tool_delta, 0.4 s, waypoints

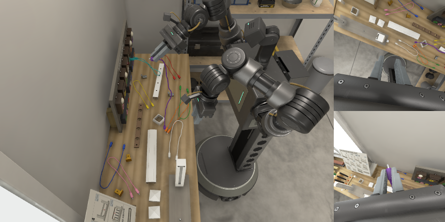R -47 634 715, -72 58 -38, -46 0 89, 12. L 109 768 524, -20 98 -3, -16 0 99, 26. Base. Camera 2101, 0 81 59, 100 0 0

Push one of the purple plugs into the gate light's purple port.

R457665491486493510488 L500501500 B500500500
